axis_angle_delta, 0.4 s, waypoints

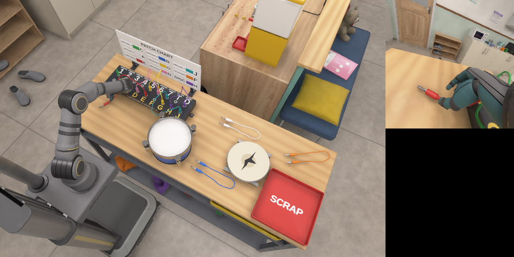R 487 193 41, -36 18 -91, 44 90 0, 13, tips 13 21 104, 13 57 105, 5 36 62. Base. Camera 11 -610 1259, 39 22 -89, 49 -87 0

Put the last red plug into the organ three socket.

position: -2.2 0.6 -2.4; rotation: -0.49 -0.71 -0.51 4.6; gripper: 1.3; thumb: -0.1 -0.1 0.0; index: 0.0 0.1 0.0; middle: 0.0 0.0 0.0
base: 0.0 0.0 0.0
